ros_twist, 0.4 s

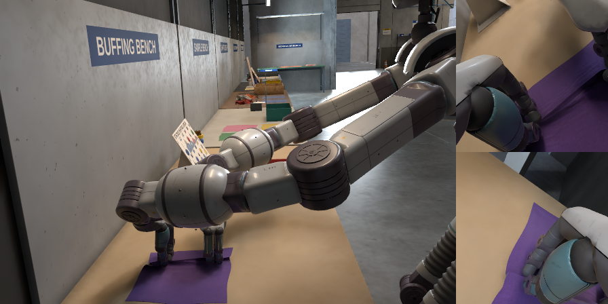R 657 387 20, 0 1 -100, -22 98 0, 0, tips 21 51 152, 30 68 154, 6 67 153. L 797 436 19, 0 -1 -100, -22 98 -1, 0, tips 21 -52 151, 30 -70 154, 6 -67 152. Base. Camera 272 1367 586, 31 -92 -24, -95 -31 -5

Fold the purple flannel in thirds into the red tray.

right_twist: {linear: {x: 0.000, y: 0.000, z: 0.009}, angular: {x: 0.00, y: 0.00, z: 0.00}}
right_gripper: {position: 0.000}
right_thumb: {thumb_x: 0.000, thumb_y: 0.000, thumb_z: 0.000}
right_index: {index_x: 0.000, index_y: 0.000, index_z: 0.000}
right_middle: {middle_x: 0.000, middle_y: 0.000, middle_z: 0.000}
left_twist: {linear: {x: 0.000, y: 0.001, z: 0.008}, angular: {x: 0.00, y: 0.00, z: 0.00}}
left_gripper: {position: 0.000}
left_thumb: {thumb_x: 0.000, thumb_y: 0.000, thumb_z: 0.000}
left_index: {index_x: 0.000, index_y: 0.000, index_z: 0.000}
left_middle: {middle_x: 0.000, middle_y: 0.000, middle_z: 0.000}
cmd_vel: {linear: {x: 0.000, y: 0.000}, angular: {z: 0.000}}
